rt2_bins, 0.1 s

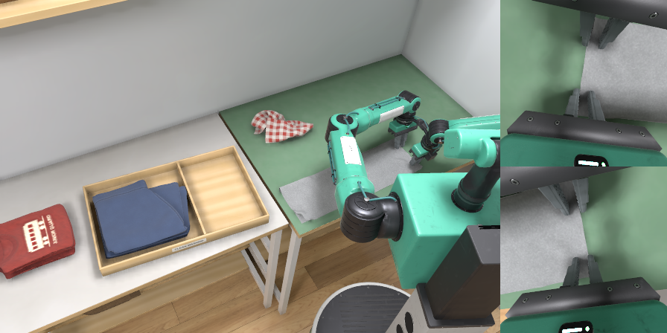R 549 -133 795, 17 8 -98, 41 -91 0, 17. L 641 -93 795, -17 -8 -98, -41 91 0, 17. Base. Camera -616 614 2166, 64 -5 -76, -4 -100 3

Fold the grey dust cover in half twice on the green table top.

0 127 129 128 128 128 128 229 128 129 128 128 128 128 229 128 128 128
